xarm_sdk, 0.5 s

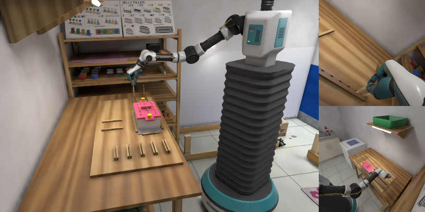R 530 -615 157, 1 0 -100, 91 -42 1, 0, tips 15 39 124, 17 52 126, 6 43 69, -10 40 61, -21 40 55. Base. Camera 1268 723 630, -54 -74 -39, -81 59 -2
arm.set_servo_cartesian([529.8, -615.3, 156.9, 179.6, 0.1, 65.4])
arm.set_gripper_position(0)
arm.move_thumb(14.8, 39.5, 124.2)
arm.move_index(16.5, 51.6, 125.7)
arm.move_middle(6.1, 43.4, 69.1)
arm.move_ring(-9.8, 40.4, 61.2)
arm.move_little(-21.0, 40.4, 55.5)
base.move(0.0, 0.0, 0.0)

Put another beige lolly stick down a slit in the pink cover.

arm.set_servo_cartesian([541.5, -518.9, 210.5, 180.0, 0.0, 65.3])
arm.move_thumb(15.9, 48.6, 121.3)
arm.move_index(18.0, 43.4, 122.9)
arm.move_middle(6.1, 43.5, 63.3)
arm.move_ring(-9.7, 41.4, 57.6)
arm.move_little(-21.3, 41.6, 51.6)
base.move(-0.2, -0.1, 0.0)
